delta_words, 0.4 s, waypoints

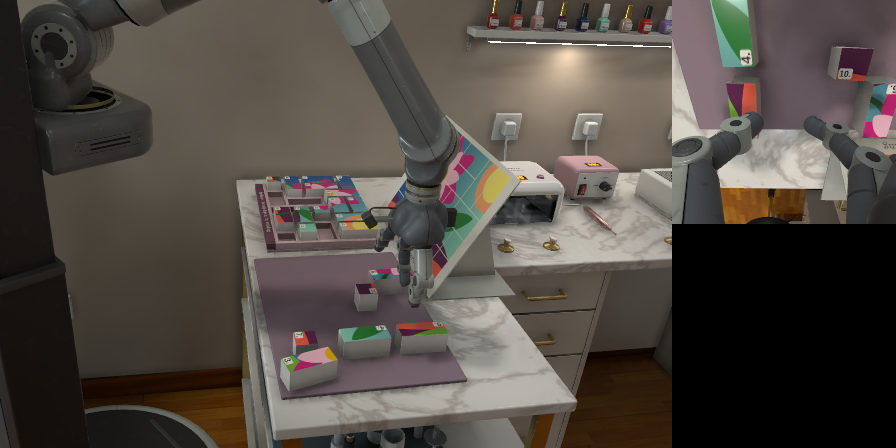R 174 611 1003, 0 100 1, -17 -1 99, 43, tips 0 -34 176, 30 125 156, 0 32 178, -30 124 157. Base. Camera 717, 3 44 90, 100 -6 0

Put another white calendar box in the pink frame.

R right 12 down 15 near 53 tipaway 0t500500500i500500500m500500500r500500500 B501500500
